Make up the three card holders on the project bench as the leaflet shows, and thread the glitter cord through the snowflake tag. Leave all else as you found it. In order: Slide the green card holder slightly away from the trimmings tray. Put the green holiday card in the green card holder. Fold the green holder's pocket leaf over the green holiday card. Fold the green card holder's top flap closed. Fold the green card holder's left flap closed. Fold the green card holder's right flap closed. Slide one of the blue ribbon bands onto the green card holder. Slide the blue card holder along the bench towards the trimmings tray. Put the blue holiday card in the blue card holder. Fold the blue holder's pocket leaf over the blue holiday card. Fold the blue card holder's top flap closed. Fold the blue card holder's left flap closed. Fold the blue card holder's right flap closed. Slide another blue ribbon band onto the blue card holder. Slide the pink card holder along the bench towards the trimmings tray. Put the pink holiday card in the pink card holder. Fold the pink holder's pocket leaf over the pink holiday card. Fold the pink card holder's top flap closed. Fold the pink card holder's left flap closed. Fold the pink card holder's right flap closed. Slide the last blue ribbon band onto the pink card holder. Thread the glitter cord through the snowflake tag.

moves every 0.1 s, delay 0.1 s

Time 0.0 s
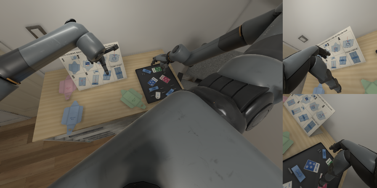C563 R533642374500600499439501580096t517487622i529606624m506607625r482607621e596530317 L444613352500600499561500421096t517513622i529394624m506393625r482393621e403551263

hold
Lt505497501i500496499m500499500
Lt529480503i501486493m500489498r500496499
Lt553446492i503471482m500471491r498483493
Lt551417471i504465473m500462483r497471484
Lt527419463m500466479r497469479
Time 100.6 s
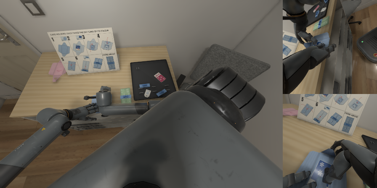C563 R432665328466594494499506600033t517512611i527581613m506544575r487540566e538619292 L411665287477597489434477429048t571413587i534354593m506343597r478352593e388580197

R498491495499501500500e498499503
R501497491
R503502488499500499500 Lm500504505
R505506489499500499500i500500499
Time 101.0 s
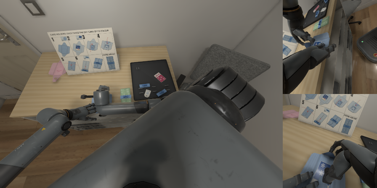C563 R431661326466594493500507600033t517512611i527580613m506544575r487540566e537618294 L411666287477597489434477429048t571413587i534354593m506343597r478352593e388580197

R506509491499500500500
R506510494499500500500
R504510496499500500500
R502509498
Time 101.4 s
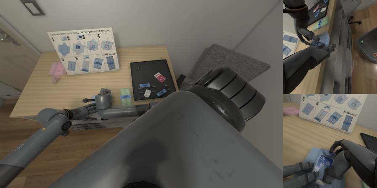C563 R433664322466594492500509600033t517512611i527580612m506544575r487540566e540619291 L411666288477597489434477429048t571413587i534354593m506343597r478352593e388580197

R500506500 Lm500504505
R499503501
hold
R500501501
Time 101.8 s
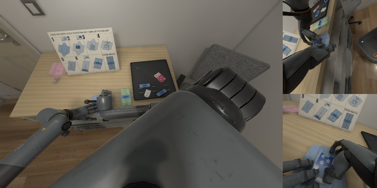C563 R434667321466594491500509600033t517512611i527580612m506544575r487540566e540619291 L410666288477597489434477429048t571413587i534354593m506343597r478352593e388580197

Ri500501501
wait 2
R500502500
L499501499
Ri500502501 L499498499
L497494503498501501500m500504505
R500503500 L495491509498503500500
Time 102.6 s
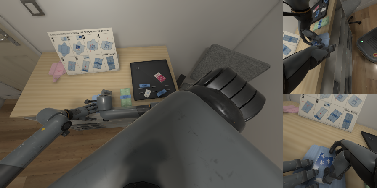C563 R434667321466594492500509600033t517513611i527580612m506544575r487540566e540619291 L411665287477597489434476429047t571413587i534354593m506344598r478352593e388580197

L494491516497505499500m500500501
L493493521497507498500m500497497
L492496524497507498500m500497496
L492499525498507498500m500498497
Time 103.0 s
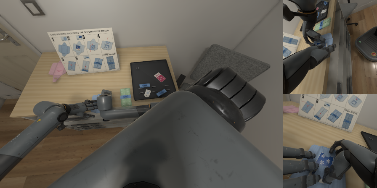C563 R434667322466594492500509600033t517513611i527580612m506544575r487540566e540619291 L408662293478597487429475435046t571413587i534354593m506346600r478352593e386578204

Ri500502502 L494503520499506499500
L497506513499503499500
Ri500503502 L499508507
R500503500 L499507502500501500500
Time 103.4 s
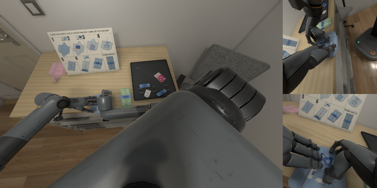C563 R434667321466594492500509600033t517513611i527580612m506544575r487540566e540619291 L406663302479597486423475441046t571413587i534354593m506346601r478352593e387580214

L499505500
L499503500500500500500m500497496
Ri500503501 Lm500497496
Lm500497496
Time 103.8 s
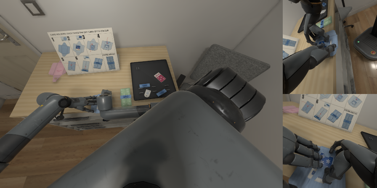C563 R434667322466594492500508600033t517513611i527580613m506544575r487540566e540619291 L405665302479597487422475442047t571413587i534354593m506345600r478352593e388581215

Ri500504501 L500501501m500497496
hold
Lm500501500
Lm500501502
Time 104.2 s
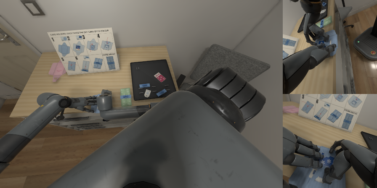C563 R434667321466594492500508600033t517513611i527580612m506544575r487540566e540619291 L405665302479597486423475442048t571413587i534354593m506342595r478352593e388581215

hold
Ri500503501
R500503501 L500501500
L500502500
hold
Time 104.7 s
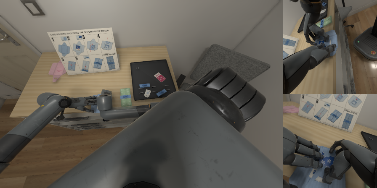C563 R434667322466594492500509600033t517513611i527581612m506544575r487540566e540619291 L405665302479597486423475442048t571413587i534354593m506343597r478352593e388581215

hold
Lm500501501
hold
L499501501
L499502501
Lm500501502
hold
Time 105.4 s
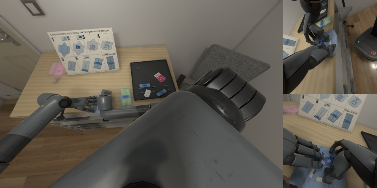C563 R434667322466594492500509600033t517513611i527581612m506544575r487540566e540619291 L405665302479597487422475442048t571413587i534354593m506343596r478352593e388581215

hold
L500501499
L500501497m500502502
L500501496
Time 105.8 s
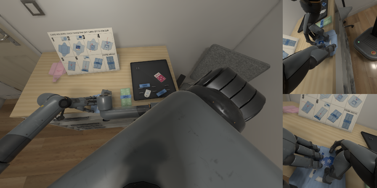C563 R434667322466594492500509600033t517513611i527581612m506544575r487540566e540619291 L405665302479597487422475442048t571413587i534354593m506343596r478352593e388581215

L500501495
L501501494m500502503
L501501494
L501501494
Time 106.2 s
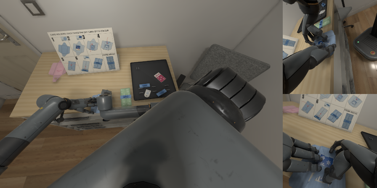C563 R434667322466594492500509600033t517513611i527581612m506544575r487540566e540619291 L406665300479597487423475442048t571413587i534354593m506343596r478352593e388581212

L500501494
L500501494
L500501494
L501501495
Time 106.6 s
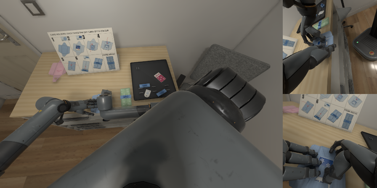C563 R434667322466594492500509600033t517513611i527581612m506544575r487540566e540619291 L406665297479597487423475442048t571413587i534354593m506343597r478352593e387580210

L501501495
hold
L500501499
hold
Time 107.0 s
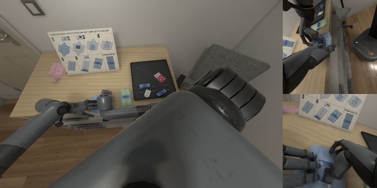C563 R434667322466594492500509600033t517513611i527581612m506544575r487540566e540619291 L406665295479597487423475442048t571413587i534354593m506343597r478352593e387580208

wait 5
Lm500502502
hold
hold
L499501500
L498501500m500502503
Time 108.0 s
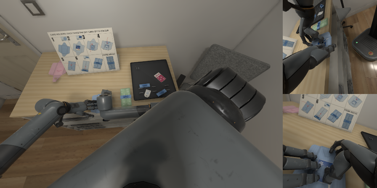C563 R434667322466594492500509600033t517513611i527580612m506544575r487540566e540619291 L407665295479597487423475442048t571413587i534354593m506344597r478352593e387580208

L497501500
hold
R500503500502500500500 L499500501
R500504500505500500500 L499498501
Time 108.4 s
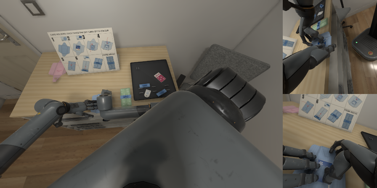C563 R434667322466594492500508600033t517513611i527581612m506544575r487540566e540619291 L406665295479597487422475442048t571413587i534354593m506343597r478352593e387580208

R500504500504501500500i500503500 L498494498500500501500
R500504501502501500500t500499500 L496492494502499501500
R500504501501500500500i500501500 L489495485507498500500m500499499
Ri500499500 L481499480511498500500m500498498e497486466
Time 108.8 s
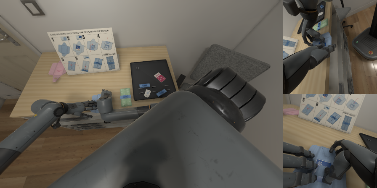C563 R434667321465594498500503600035t517512610i527583612m506544575r487540566e540619290 L405663293479597489423477440047t571413587i534354593m506345600r478352593e386578205

Ri500498500 L472503489513498501500
L467507503513497501500
Ri500498500 L470513510512497500500
Ri500498500 L477517511510498500500
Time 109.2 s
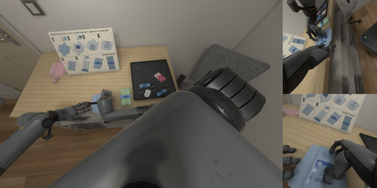C563 R434667322465594498500503600034t517512610i527582612m506544575r487540566e541619291 L392665290478597507426488434047t571413587i534354593m506344598r478352593e386574195

L488516506506499500500
Rt500500502 L496511502
L499506501
hold
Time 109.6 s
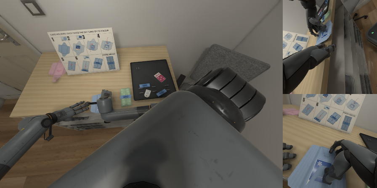C563 R434667322465594497500503600033t517512610i527580612m506544575r487540566e541619291 L388670293478596514427493432047t571413587i534354593m506344598r478352593e387578195

hold
Rt499499501
L500501500
L503501501
L506501502
L509501503
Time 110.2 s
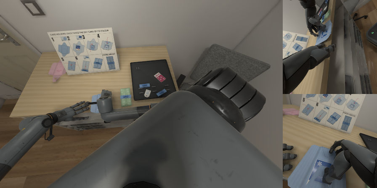C563 R434667322465594497500503600033t517512611i527580612m506544575r487540566e541619291 L388671293478596514427493432047t571413587i534354592m506344598r478352593e387578195

L512500503
L512496504500500501500
L510492506499501502500
R500504500 L509488510498502504500i500500499
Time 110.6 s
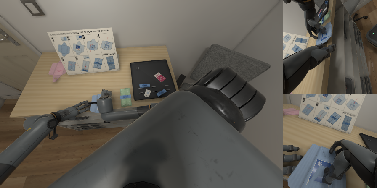C563 R434667322465594497500503600033t517512611i527580612m506544575r487540566e541619291 L393670294478596515427493432047t571413587i534354593m506344598r478352593e388579195

L510485516498502504500
L510487520498502504500
L510491522498502505500
L509495522497502505500i500499499
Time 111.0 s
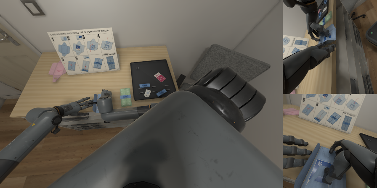C563 R434667322465594497500503600033t517512611i527580612m506544575r487540566e541619291 L397664300472595512425487435047t571413587i534356594m506344598r478352593e387580199

L508498522498502504500
L506501523498502504500
L506503522498502504500i500499499
Rt499499502 L504505518498501504500
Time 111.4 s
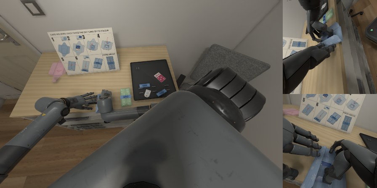C563 R434667322465594497500503600033t517512611i527580612m506544575r487540566e541619291 L401663310466594510425479438047t571413587i534355593m506344598r478352593e389583209

L502506512i500499499
L501506507
L501506503m500499499
hold
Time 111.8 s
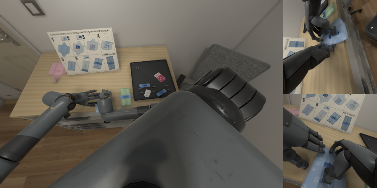C563 R434667322465594497500503600033t517512611i527580612m506544575r487540566e540619291 L402665315463593509425476439048t571413587i534353591m506344598r478352593e390586216

Li500501502
Rt500498501 L500503501499500501500m500500499
hold
R500504501t500497501 Li500502503
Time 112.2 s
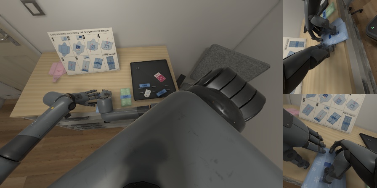C563 R434667322465594497500503600032t517513611i527580612m506544575r487540566e540619291 L402666316464593509425477439048t571413587i534353591m506343597r478352593e391586216

R500500500
R503495500500500498500
R513488499497498494500t499498500 Lm500500501
R524484498495496489500t500501499e511498506 Li500502503
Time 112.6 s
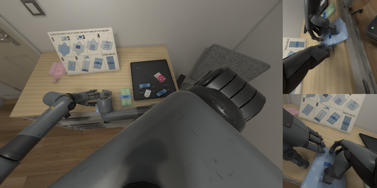C563 R435666321467594497500503600035t517511612i527580612m506544575r487540566e541619290 L402665316464593510424477439048t571413587i534353591m506344596r478352593e391586216

R532489497493495486500 Lm500500501
R534496497493494485500
R527504498494495487500 Li500503503
R516510500496497491500
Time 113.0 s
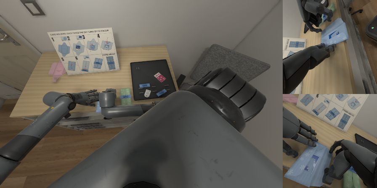C563 R448661320485598487494513599034t517512611i527580612m506544575r487540566e546619292 L402665316464593510424477439048t571413587i534353592m506343597r478352593e391586216

R507511501498499495500 L499503499
R501509500
R496505500 Li500503504
R494502499
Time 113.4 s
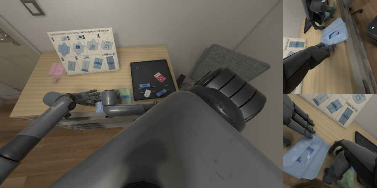C563 R453665319494598483493517598033t517512611i527580612m506544575r487540566e548619292 L402666316464593510424477439048t571413587i534354591m506343597r478352593e391586216

R494500500 Li500504505
R495499500i500501500
R496498500
R496496500 Li500503504
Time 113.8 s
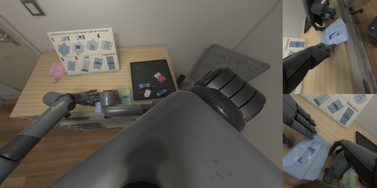C563 R451666319494598483494517598033t517512611i527579612m506544575r487540566e545619292 L402665316464593510425477439047t571413587i534355593m506343597r478352593e391586216

R495492500
R493491499
R490491499i500502500 Li500501502
R486491498499499500500
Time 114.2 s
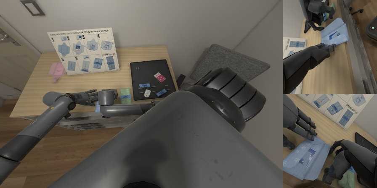C563 R450663319494598483494517598033t517512611i527580612m506544575r487540566e544619293 L402665316464593510425477438047t571413587i534355594m506343597r478352593e390586216

R482495495e484499504
R481499492e483498504 Li500501501
R483503488e486498505
R487505484e489497507
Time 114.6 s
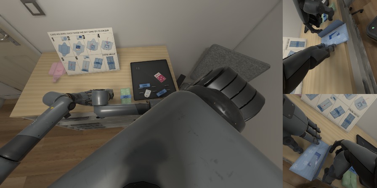C563 R443660317494598483493517598034t517512611i527582612m506544575r487540566e538618294 L402665316464593510425477438047t571413587i534354593m506343597r478352593e391586216

R491508483e492499503
R494509485i500499501 Li500501502
R497509489
R499507494
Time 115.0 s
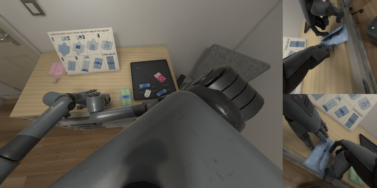C563 R439663310494598482493517598034t517512611i527582612m506544575r487540566e534618295 L402665316464593510425477438048t571413587i534354593m506343597r478352593e391586215

Ri500499500
hold
hold
hold
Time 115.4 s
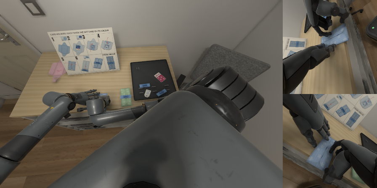C563 R438665308494598482493517598034t517512611i527581613m506544575r487540566e534618294 L402665316464593510425477438048t571413587i534354593m506343597r478352593e391586216

hold
hold
R500501501
hold
hold
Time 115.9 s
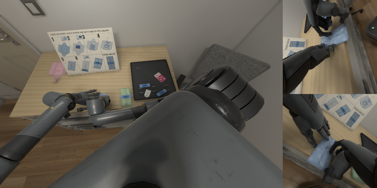C563 R438665308494598482493517598033t517512611i527580613m506544575r487540566e534618294 L402665316464593510425477438048t571413587i534354593m506343597r478352593e391586216

R500501501i500500499
R500502501
L500500499i500502501
R500502500 L500496499
Ri500502501 L500492499
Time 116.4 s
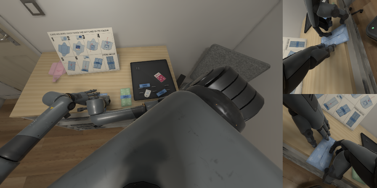C563 R438665308494598482493517598033t517512611i527579611m506544575r487540566e534618294 L402665316464593509425477439047t571413587i534355593m506343597r478352593e391586215

L500489500499501502500i500501501
L500492503499505501500
L499497505499510500500i500499500
Ri500502502 L500500509498516500500i500498499
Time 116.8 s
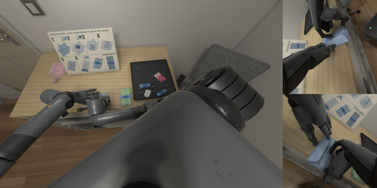C563 R438665308494598483493517598033t517512611i527580611m506544575r487540566e534618294 L402661316463592510422475443047t571413587i533356594m506343597r478352593e389584216

L500500512498521500500
Ri500503502 L502500513498523500500i500499499
L503500512498521500500
L502502509498514500500
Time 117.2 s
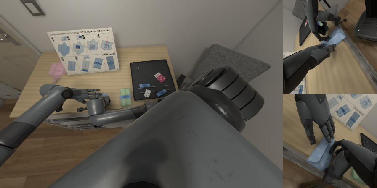C563 R438665308494598483493517598033t517512611i527579612m506544575r487540566e534618294 L403661321468593518408474471048t571413587i534354593m506344597r478352593e389581224

L501504505499507500500
Ri500504501 L500507502499503500500
L499509500
L500507500
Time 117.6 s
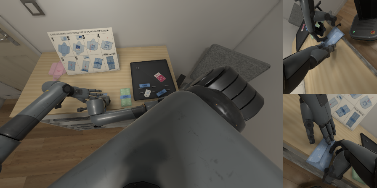C563 R438665308494598483493517598033t517512611i527580612m506544575r487540566e534618294 L403663323470593520405473481048t571413587i534354592m506344597r478352593e391581230

hold
Ri500504501
Li500501501
hold
hold
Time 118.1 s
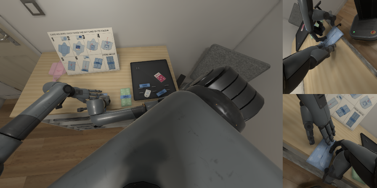C563 R438665308494598483493517598033t517512611i527580612m506544575r487540566e534618294 L403664323470593520405474481048t571413587i534354592m506343597r478352593e392582230

L499502501
L499503501
R500502501 Lm500501500
R500501501i500504502 L499504500m500501500
R501496501
